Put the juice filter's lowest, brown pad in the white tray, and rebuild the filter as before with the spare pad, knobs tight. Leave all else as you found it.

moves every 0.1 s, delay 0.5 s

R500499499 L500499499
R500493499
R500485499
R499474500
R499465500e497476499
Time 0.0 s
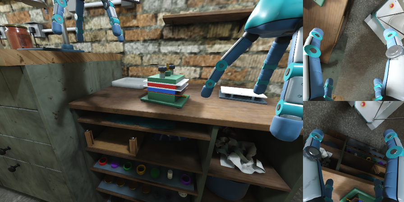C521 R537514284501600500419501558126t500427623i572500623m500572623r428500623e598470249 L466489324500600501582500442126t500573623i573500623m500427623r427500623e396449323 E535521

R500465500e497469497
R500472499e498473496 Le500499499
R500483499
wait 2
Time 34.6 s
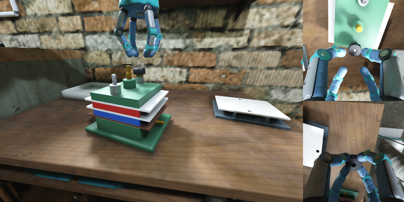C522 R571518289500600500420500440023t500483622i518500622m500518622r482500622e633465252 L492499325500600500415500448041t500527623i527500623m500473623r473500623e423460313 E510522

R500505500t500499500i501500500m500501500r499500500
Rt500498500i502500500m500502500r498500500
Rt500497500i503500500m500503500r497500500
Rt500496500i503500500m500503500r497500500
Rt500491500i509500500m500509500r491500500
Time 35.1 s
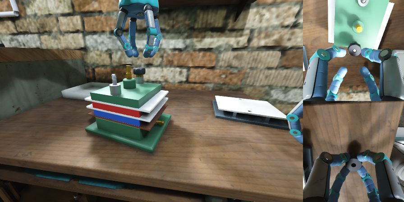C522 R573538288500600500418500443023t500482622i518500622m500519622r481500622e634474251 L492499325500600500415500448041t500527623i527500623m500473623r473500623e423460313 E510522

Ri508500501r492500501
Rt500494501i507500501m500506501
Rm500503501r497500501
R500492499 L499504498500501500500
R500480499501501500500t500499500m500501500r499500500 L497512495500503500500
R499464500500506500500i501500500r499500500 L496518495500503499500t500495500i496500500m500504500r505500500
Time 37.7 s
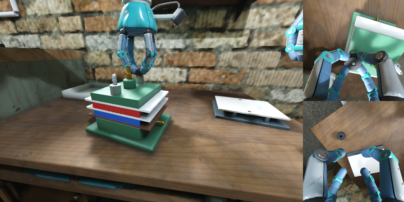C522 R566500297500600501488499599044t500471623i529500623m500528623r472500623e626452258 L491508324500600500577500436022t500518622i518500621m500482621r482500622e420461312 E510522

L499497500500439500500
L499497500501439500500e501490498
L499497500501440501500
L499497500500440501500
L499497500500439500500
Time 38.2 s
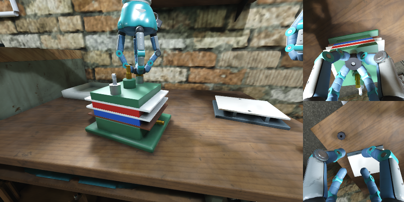C522 R566500297500600500488500599044t500471623i529500623m500528623r472500623e626451258 L491508323500600500591500541022t500518622i518500621m500482621r482500622e420457312 E510522

L499497500501439500500
L499497500501439500500e502488497
L499497500500439500500t500488494i484500492m500517491r517500491
L499497500500440500500t500499500i499500500m500501500r501500500
L499495500500467500500t500501500i501500500m500499500r499500500
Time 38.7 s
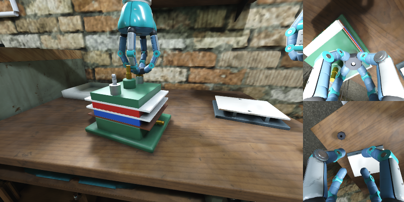C522 R566500297500600500488500599044t500471623i529500623m500528623r472500623e626451258 L491508323500600500503500600022t500518622i518500621m500482622r482500622e420453311 E510522

L499493500500514500500t500503500i502500500m500498500r498500500
L500491500500548500500t500503499i503500499m500497499r497500499
L500491500500559500500t500509500i507500500m500493500r491500500
L500494499500560500500t500510500i510500500m500490500r490500500
L500497498500560500500t500508501i508500501m500492501r491500501
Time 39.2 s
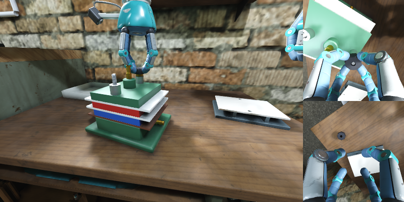C522 R566500297500600500487500599044t500471623i529500623m500528623r472500623e626451258 L491508323501600500417501555024t500518622i519500622m500481622r481500622e420449310 E510522

L500499498500561500500t500498501i499500501m500501501r501500501
L500499499500560500500
L500499499500560500500t500496500
L500499499500560500500r502500500
L500498499500560500500e502503501
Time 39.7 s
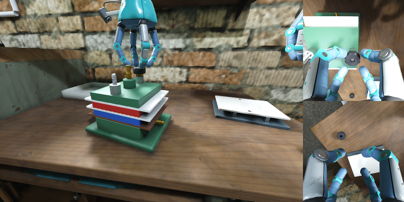C522 R566500297500600500487500599044t500471623i529500623m500528623r472500623e626451258 L491504324501600500483500599044t500529622i528500622m500472622r472500622e420452311 E510522

L500498499500560500500
L500498499500561500500
L500499499500560500500
L500499499500560500500
L499499499499561500500
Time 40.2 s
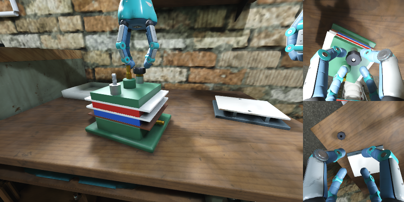C522 R566500297500600500488500599044t500471623i529500623m500528623r472500623e626451258 L491505324500600500582500558038t500526623i526500623m500474623r474500623e420456312 E510522

L499499499499561500500
L500498499500560499500
L500499499500560499500
L500499499500560500500
L500500499500561500500
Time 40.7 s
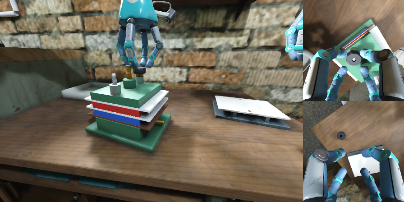C522 R566500297500600500488500599044t500471623i529500623m500528623r472500623e626451258 L491505324500600500587500451038t500526623i526500623m500474623r474500623e420460312 E510522

L500502499500561500500
L500504499500561500500t500495500i495500500m500505500r505500500
L500505499500560500500
L500504499500546500500i495500500m500506500r505500500
L500501499500523500500t500498500m500503500
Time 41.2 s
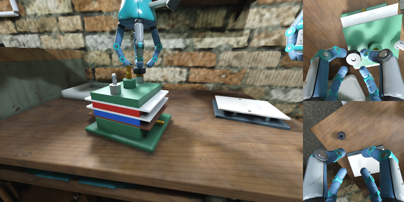C522 R566500297500600500488500599044t500471623i529500623m500528623r472500623e626451258 L491505324500600500494500400038t500526623i526500623m500474623r474500623e421463313 E510522

Lt500490496i486500494m500515493r514500494
Lt500479488i470500482m500530481r529500482
Lt500473482i463500472m500537471r537500472
L500498499500487500500t500477485i467500477m500533477r532500477
L500498500500463500500t500478486i469500478m500531478r531500478e498493499
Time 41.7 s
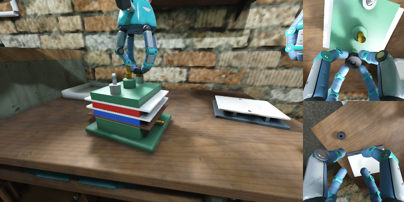C522 R566500297500600500488500599044t500471623i529500623m500528623r472500623e626451258 L491507324500600500414500449029t500521623i521500623m500479623r479500623e421467313 E510522

L500498500500446500500t500479487i470500479m500530479r530500479
L500498500501441500500
R500499499 L500498500501439500500
L500498500500439500500
L499498500500440500500
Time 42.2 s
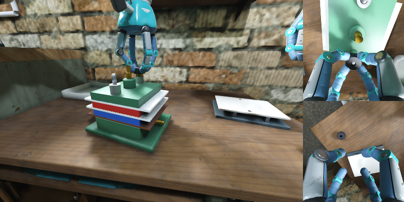C522 R566500297500600500488500599044t500471623i529500623m500528623r472500623e626451258 L491508323500600500421500438022t500518622i518500622m500482622r482500622e421466313 E510522

L499498500500440501500
L499498500500439501500
L499498500501439500500
L499498500501440500500
L499498500500439501500e500492499
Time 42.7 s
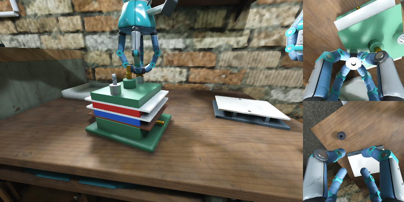C522 R566500297500600500487500599044t500471623i529500623m500528623r472500623e626451258 L491508324501600500520500402023t500518622i518500622m500482622r482500622e420463313 E510522

L499498500500439501500
L499498500501439500500
L499498499501439500500
L499498499500440500500
L499498500500440501500
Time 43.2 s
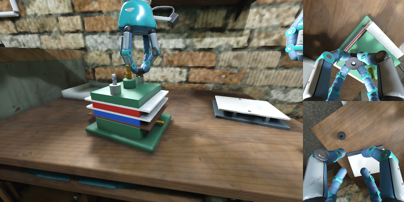C522 R566500297500600500487500599044t500471623i529500623m500528623r472500623e626451258 L491508324500600500597500475023t500518622i518500622m500482622r482500622e420461312 E510522

L499498499500439501500
L499498499501439500500e501490498
L499498499501440500500
L499498500500440500500
L499498500500440500500
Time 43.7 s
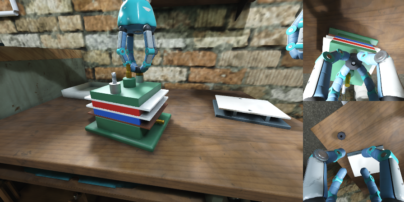C522 R566500297500600500488500599044t500471623i529500623m500528623r472500623e626451258 L491507323501600500564500577023t500518622i518500622m500482622r482500622e420457312 E510522

L499498500500439501500t500489494i483500491m500517491r517500491
L500498500500439501500t500501500i499500500m500501500r501500500
L499496500500467500500t500502500i501500500m500499500r499500500
L499493500500515500500t500502500i502500500m500498500r498500500
L499491500500547500500t500503500i503500500m500497500r497500500
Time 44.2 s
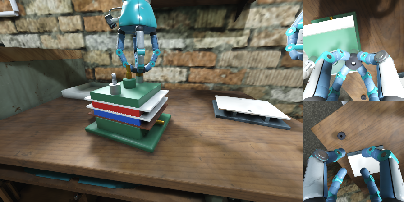C522 R566500297500600500488500599044t500471623i529500623m500528623r472500623e626451258 L491507323501600500469500595023t500518622i518500622m500482622r482500622e420454311 E510522

L500492499500558500500t500508501i509500500m500492500r491500500e501503501
L500494499500561500500t500509501i510500500m500490500r490500500e501503501
L500496499500561500500t500508500
L500499499500560500500t500498500i499500500m500501500r501500500
L500499499500560500500t500496500
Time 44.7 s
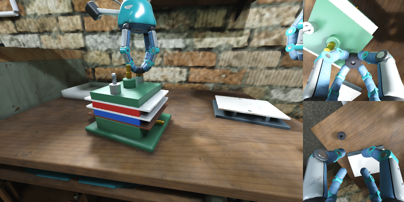C522 R566500297500600500488500599044t500471623i529500623m500528623r472500623e626451258 L491506323500600500426500567029t500521622i521500623m500479623r480500622e420452310 E510522

L500499499499561499500
L500498499499560500500
L500499499500560500500
L500499499500561499500
L500499499500560499500
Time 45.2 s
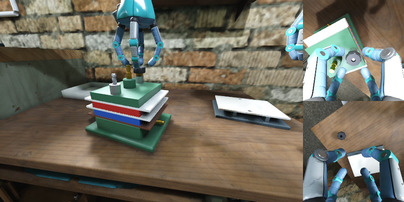C522 R566500297500600500488500599044t500471623i529500623m500528623r472500623e626451258 L491504324500600500528500596043t500528623i528500623m500471623r472500622e420455311 E510522

L500499499500560500500
L500498498500560500500
L500498499500560500500
L500499499500560500500
L500499499500560500500
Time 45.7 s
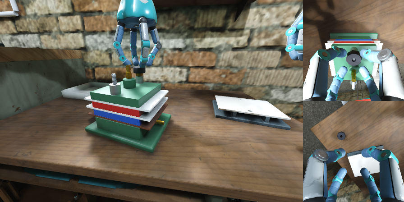C522 R566500297500600500488500599044t500471623i529500623m500528623r472500623e626451258 L491504324500600500599500516038t500525623i526500623m500474623r474500622e420459312 E510522

L500499499499560500500
L500498499499561500500e499502500
L500500499500560500500
L500502499500560499500
L500504499500560499500t500496500i496500500m500504500r503500500
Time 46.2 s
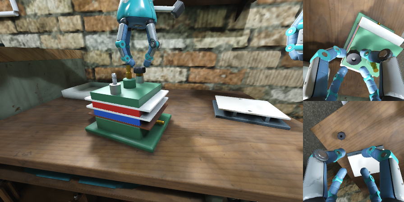C522 R566500297500600500488500599044t500471623i529500623m500528623r472500623e626451258 L491504324500600500557500418038t500525623i526500623m500474623r474500622e421463313 E510522

L499505499500560500500
L500504499500547500500t500496500m500504500r503500500
L500501499500523500500t500496500i496500500m500505500r503500500
L500499499500506500500i496500500r503500500
Lt500501500m500500501r503500500
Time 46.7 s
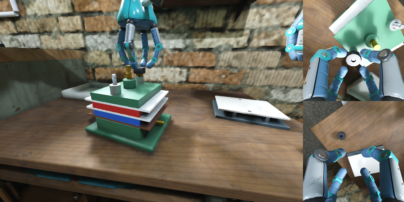C522 R566500297500600500488500599044t500471623i529500623m500528623r472500623e626451258 L491505324500600500451500413038t500525623i526500623m500474623r474500622e421466313 E510522

Lt500499500i499500500m500501500r502500501
L500499500500487500500t500485493i481500490m500521489r519500491
L500500500500463500500t500474485i466500476m500536475r533500477
L500500499500445500500t500472481i462500470m500539469r537500471
L500499499501441500500t500475483i466500475m500535474r533500476
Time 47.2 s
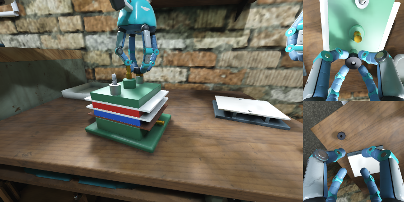C522 R566500297500600500488500599044t500471623i529500623m500528623r472500623e626451258 L491507323500600500413500451029t500521623i521500623m500479624r478500623e421467313 E510522

L500498499501439501500t500476485i468500477m500533476r531500478
L500498500500440500500t500477486i468500478m500533477
L499498500500440500500i468500477m500534476e498493499
L499498500501440500500
L499498500501440501500
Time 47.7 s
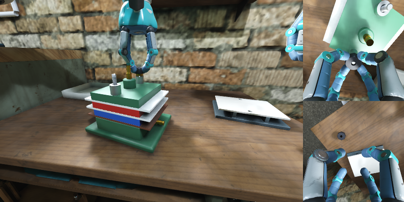C522 R566500297500600500488500599044t500471623i529500623m500528623r472500623e626451258 L491507323500600500454500411023t500518622i518500622m500481622r481500622e421466313 E510522

L499498500500440500500
L499498500500439500500
L499498499501440500500i468500478m500533477
L499498499501439501500
L499498499500440501500
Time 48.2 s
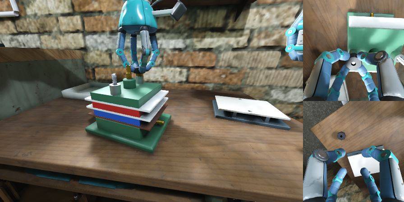C522 R566500297500600500488500599044t500471623i529500623m500528623r472500623e626451258 L491507324500600500560500420023t500518622i518500622m500481622r481500622e420463313 E510522

L499498499500440500500e500492499
L499498499500440500500
L499498499500439500500
L499498499500440500500
L499498499500440501500
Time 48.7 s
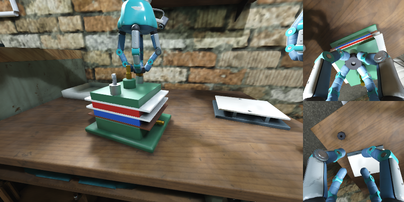C522 R566500297500600500488500599044t500471623i529500623m500528623r472500623e626451258 L491507323500600500598500520023t500518622i518500622m500481622r481500622e420461312 E510522

L499498499500440501500
L499498499501439500500
L499498499501440500500e500491498
L500498500500440500500t500488494i482500491m500518491r517500491
L500498500500439500500t500501500i499500500m500501500r501500500
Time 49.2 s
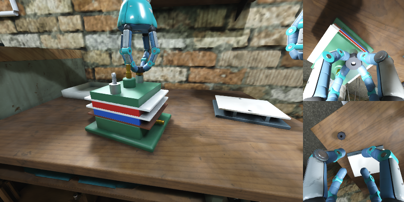C522 R566500297500600500488500599044t500471623i529500623m500528623r472500623e626451258 L491507323501600500525500597023t500518622i518500622m500481622r481500622e420457312 E510522

L499496500500467500500t500501500i501500500m500499500r499500500
L499493500500514500500t500502500i502500500m500498500r498500500
L500491500500548500500t500503499i503500499m500498499r497500499
L500492499500558500500t500508500i507500499m500493499r492500500
L500494498500560500500t500510501i509500501m500491500r491500501
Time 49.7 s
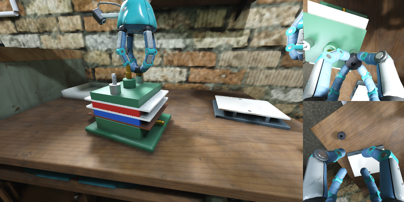C522 R566500297500600500488500599044t500471623i529500623m500528623r472500623e626451258 L491507323500600500423500564024t500519622i519500622m500481623r481500622e420453311 E510522

L500497499500561500500i508500501r492500501
L500498499500561500500t500498500i497500500m500504499r503500500
L500499499499560500500t500485495i481500493m500521493r519500493
L500499499500560500500t500498499i497500499m500503499r503500499
L500499499500561500500t500486495i481500492m500519492r519500492
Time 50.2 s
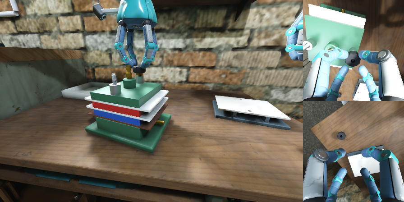C522 R566500297500600500487500599044t500471623i529500623m500528623r472500623e626451258 L491504324500600500461500592037t500525622i525500622m500475622r475500622e420455311 E510522

L500499499500560500500t500505503i508500504m500492504r493500504
L500498499500560500500e501504501
L500498499500560500500
L500498499499560500500
L500499499499561499500i502500500m500498500
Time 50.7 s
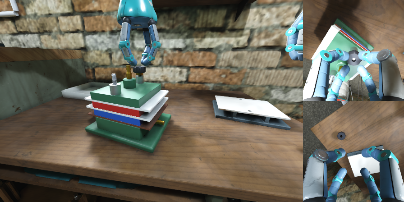C522 R566500297500600500487500599044t500471623i529500623m500528623r472500623e626451258 L491504324500600500567500574028t500522621i519500620m500481620r481500620e420459312 E510522

L500499499500560499500
L500499499500560500500r499500500
L500499499500560500500
L500499499500560500500
L500498499500561500500
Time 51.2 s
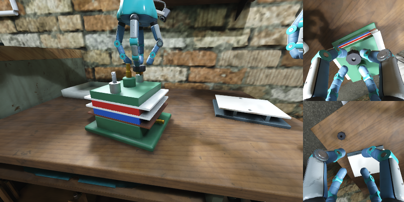C522 R566500297500600500487500599044t500471623i529500623m500528623r472500623e626451258 L491503323500600500596500472037t500525623i525500623m500475623r475500623e421461313 E510522

L500499499500560500500
L500502499499560500500
L499505499499560500500t500495500i495500500m500505500r506500500e499504500
L500506499500561499500
L500504499500547499500t500495500i495500500m500505500r506500500
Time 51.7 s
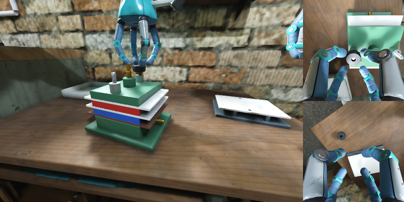C522 R566500297500600500488500599044t500471623i529500623m500528623r472500623e626451258 L491503323500600500515500401038t500526623i526500623m500475623r474500623e421464313 E510522

L500501499500523500500r502500500
Lt500492497i489500496m500511496r512500495
L500498499t500485492i479500489m500521489r522500488
Lt500487494i483500491m500518491r519500490
L500498499500486500500t500489495i485500492m500516492r516500492
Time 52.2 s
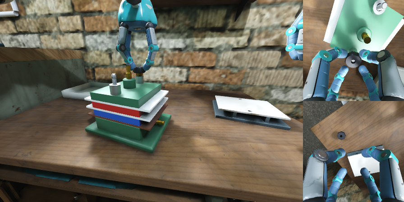C522 R566500297500600500488500599044t500471623i529500623m500528623r472500623e626451258 L491507323501600500419500442030t500521623i522500623m500478623r479500624e421468313 E510522

L500498499500462500500t500489494i484500492r517500491
L500499499500446500500m500517491
L500499499500441500500t500488494r518500491
L500498499500439501500t500487494i482500491m500519490r519500490
L500498499500440501500t500486493i480500489m500521489r521500488
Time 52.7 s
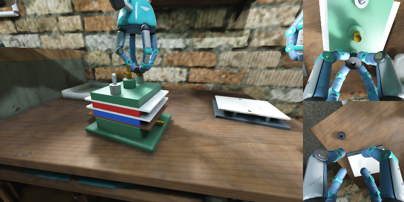C522 R566500297500600500487500599044t500471623i529500623m500528623r472500623e626451258 L491507324500600500414500449023t500518622i519500622m500481622r482500623e421468313 E510522

L500499499501440500500t500485492i479500488m500521488r522500487
L500498499501439500500
L500498499500440500500m500522487
L500498499500440500500t500485492i478500488m500523487r523500487
L500498499501440501500t500484491i477500487m500523486r524500486e500491499
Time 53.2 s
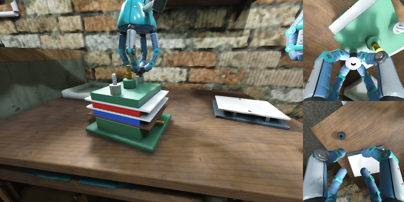C522 R566500297500600500488500599044t500471623i529500623m500528623r472500623e626451258 L491507323500600499497499400023t500518622i518500622m500482622r482500622e421466313 E510522

L500498499501439501500i477500486m500524486r525500485
L500498500500440500500
L500498500500440500500t500483491i476500486m500524485
L500498500501439500500
L500498500501439500500t500482490i475500485m500526484r526500484
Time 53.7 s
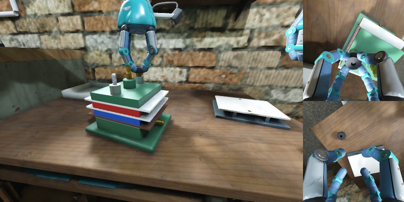C522 R566500297500600500488500599044t500471623i529500623m500528623r472500623e626451258 L491507323500600500589500454023t500518622i518500622m500482622r482500622e421464313 E510522

L500498500500439500500
L500498500500440500500
L500498500501439501500
L500498500501440501500
L500498500500439500500
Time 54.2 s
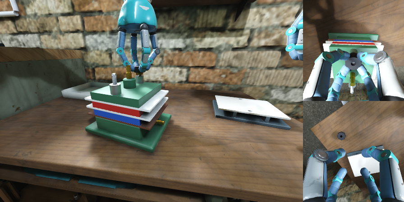C522 R566500297500600500488500599044t500471623i529500623m500528623r472500623e626451258 L491507324500600500580500561023t500518622i518500622m500482622r482500622e420461313 E510522

L499498500500439500500e499491498
L500498500500439500500t500491496i487500494m500514494r514500494
L500498500501440500500t500499500i499500500m500501500r501500500
L499496500500467500500t500501500i501500500m500499500r499500500
L500493500500514500500t500502500i502500500m500498500r497500500
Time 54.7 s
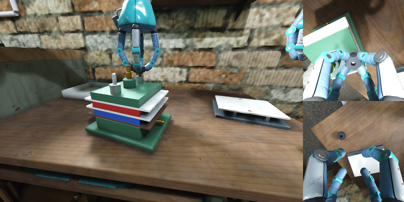C522 R566500297500600500488500599044t500471623i529500623m500528623r472500623e626451258 L491507324500600500480500598023t500518622i518500622m500482622r482500622e420458312 E510522

L500491499500548500500t500503499i503500499m500497499r497500499
L500492498500559500500t500509500i507500500m500492500r491500500
L500495499500560500500t500510500i510500500m500490500r490500500
L500497499500560500500t500508501i508500501r491500501
L500498499500560500500t500498500i499500500m500501500r501500500
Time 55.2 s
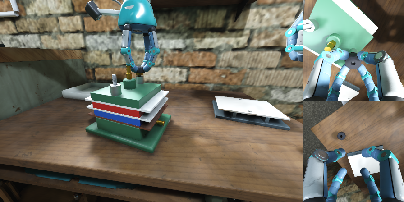C522 R566501297500600500488500599044t500471623i529500623m500528623r472500623e626451258 L491506324500600500415501552027t500519623i521500623m500479623r480500623e420455311 E510522

L500498499500560500500r503500500
L500499499500561500500t500496500i496500500
L500499499500560500500
L499499499500560500500
L500498499500561500500
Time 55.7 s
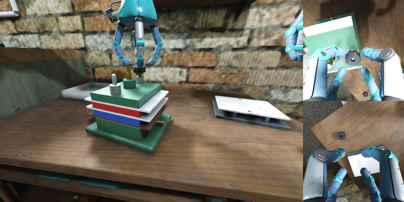C522 R566501297500600500487500599044t500471623i529500623m500528623r472500623e626451258 L491504324500600500506500600047t500530623i530500623m500470623r471500623e420458312 E510522

L500498499500560500500
L500499499499560500500
L500499499499560500500
L500499499500559499500
L500498499500559499500
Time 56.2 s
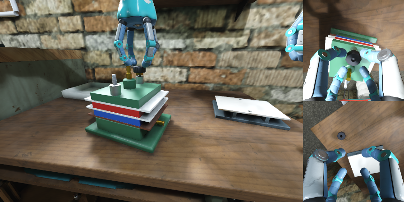C522 R566500297500600500488500599044t500471623i529500623m500528623r472500623e626451258 L491504324500600500593500537038t500525623i526500623m500474623r474500623e421462313 E510522

L499498499500561500500
L500500499500560500500
L500503499500560500500
L500504499500561500500t500496500i496500500m500504500r504500500
L500505499499561500500
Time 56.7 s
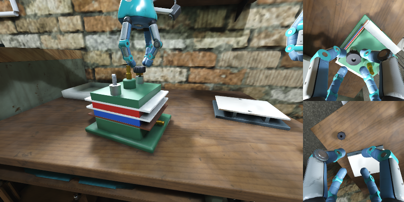C522 R566500297500600500488500599044t500471623i529500623m500528623r472500623e626451258 L491504324500600500574500433038t500525623i526500623m500474623r474500623e421465313 E510522

L500504499499546500500t500496500i496500500m500504500r504500500
L500501499500522500500t500496500i496500500m500504500r504500500
L500499499i496500500m500504500r504500500
L500499499500501500500t500496499i494500498m500505498r505500498
Lt500487493i481500490m500519490r519500490
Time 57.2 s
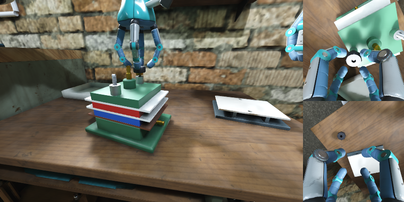C522 R566500297500600500488500599044t500471623i529500623m500528623r472500623e626451258 L491505324500600500471500404034t500523623i524500623m500476623r476500623e421468313 E510522

Lt500479487i471500481m500529481r529500481
L500498499501486500500t500483490i477500486m500523486r524500486
L500498500501463500500t500485492i479500488m500521488r522500488
L500498500500446500500t500484491i478500487m500522487r523500487
L499498500500440500500i477500487m500523487
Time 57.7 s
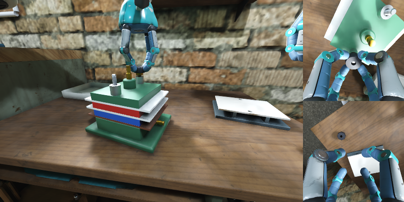C522 R566500297500600500488500599044t500471623i529500623m500528623r472500623e626451258 L491507323500600500443500418026t500519623i519500623m500480622r480500623e422469313 E510522

L499498499501439500500
L499498499501439501500t500482490i475500485m500525485r525500485e497493499
L499498499500440500500t500480488i472500482m500528482r528500482
L499498499500439500500t500478486i469500479m500531479r531500479
L499498499500440501500t500479487i471500480m500529480r530500480
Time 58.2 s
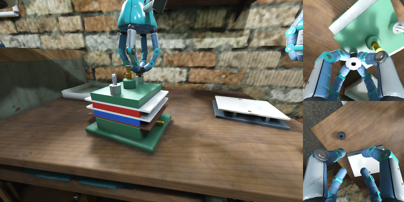C522 R566500297500600500488500599044t500471623i529500623m500528623r472500623e626451258 L491507324500600499497499400023t500518622i518500622m500482621r481500622e421468313 E510522

L499498499500439501500t500478486i470500479m500530479r530500479
L499498499501440500500t500477485i469500478m500531478r532500478
L499498499501440500500t500482490i475500485m500525485r525500485
L499498499500439501500t500482489i474500484m500526484r526500484
L500498499500439501500t500479487i471500481m500529481r529500481
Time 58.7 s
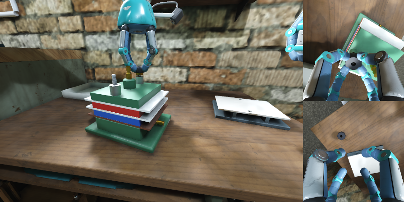C522 R566500297500600500488500599044t500471623i529500623m500528623r472500623e626451258 L491507323500600500589499455022t500518622i518500622m500482621r482500621e421465313 E510522

L500498499500440501500t500477485i468500477m500532478r532500477e501491499
L500498499501440500500t500479487i471500480m500529480r530500480
L500498499501439500500t500484491i477500487m500523487r523500487
L500498499500440500500
L500498499500440500500i477500486r524500486
